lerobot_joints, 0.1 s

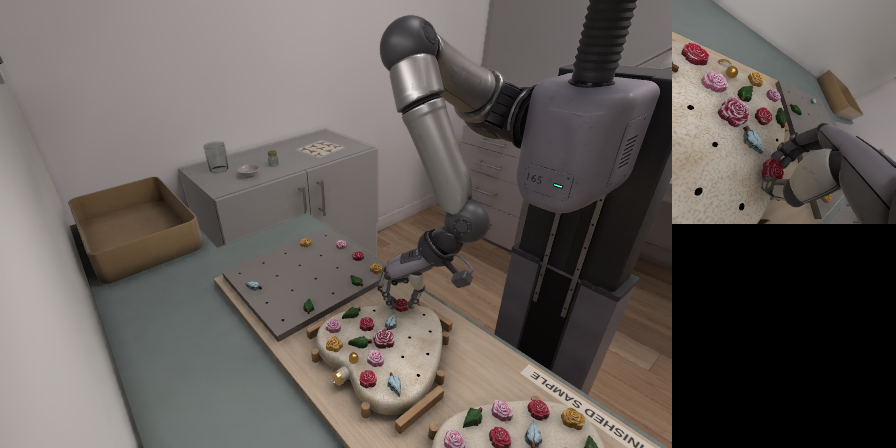R joints 125 7 35 125 79 66 -20, 401 -81 70, 0 0 -100, 63 -77 0, 19, tips 12 22 104, 20 53 105, 5 55 105, -8 36 47. Torso joints 835. Base. Camera 808 309 569, -49 -71 -51, -81 59 -5
{"j1.pos": 125.3, "j2.pos": 6.8, "j3.pos": 34.9, "j4.pos": 125.1, "j5.pos": 78.8, "j6.pos": 65.6, "j7.pos": -20.0, "grip.pos": 24, "thumb_x.pos": 12.0, "thumb_y.pos": 21.9, "thumb_z.pos": 104.3, "index_x.pos": 19.9, "index_y.pos": 53.2, "index_z.pos": 105.3, "middle_x.pos": 5.3, "middle_y.pos": 54.7, "middle_z.pos": 105.4, "ring_x.pos": -8.2, "ring_y.pos": 35.8, "ring_z.pos": 47.1, "t1.pos": 834.9, "forward.pos": 0.0, "left.pos": 0.0, "turn_left.pos": 0.0}

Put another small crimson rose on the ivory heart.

{"j1.pos": 124.6, "j2.pos": 6.4, "j3.pos": 34.6, "j4.pos": 124.8, "j5.pos": 78.3, "j6.pos": 65.5, "j7.pos": -19.5, "grip.pos": 26, "thumb_x.pos": 13.0, "thumb_y.pos": 20.3, "thumb_z.pos": 104.3, "index_x.pos": 20.0, "index_y.pos": 54.8, "index_z.pos": 105.3, "middle_x.pos": 5.3, "middle_y.pos": 56.2, "middle_z.pos": 105.4, "ring_x.pos": -8.1, "ring_y.pos": 35.3, "ring_z.pos": 47.5, "t1.pos": 834.9, "forward.pos": 0.2, "left.pos": -0.1, "turn_left.pos": 0.0}
